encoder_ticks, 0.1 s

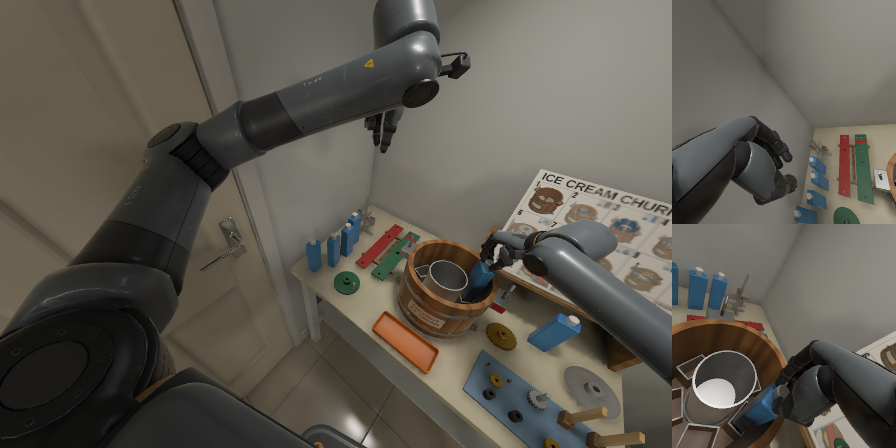R joints 40 58 -44 102 55 -57 26, 647 -206 248, 0 2 -100, 93 38 1, 13, tips 16 32 123, 25 61 125, 6 61 124, -14 42 56. L joints 84 54 -51 105 61 -107 81, 615 129 542, 2 1 -100, -92 -39 -2, 17, tips 16 -30 123, 25 -64 125, 6 -64 124, -13 -40 67. Torso joints 720. Base. Camera 127 33 742, 68 29 -67, 39 -92 0
2508,2710,1550,3209,2672,1396,2341,13,16,32,123,25,61,125,6,61,124,-14,42,56,3006,2665,1462,3243,2747,831,2971,17,16,-30,123,25,-64,125,6,-64,124,-13,-40,67,720,0,0,2048

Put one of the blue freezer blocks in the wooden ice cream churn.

2499,2706,1547,3200,2673,1410,2331,0,19,55,115,24,48,120,6,51,119,-13,42,57,3005,2666,1463,3244,2747,831,2972,18,16,-30,123,25,-64,125,6,-64,125,-13,-41,67,721,0,0,2048
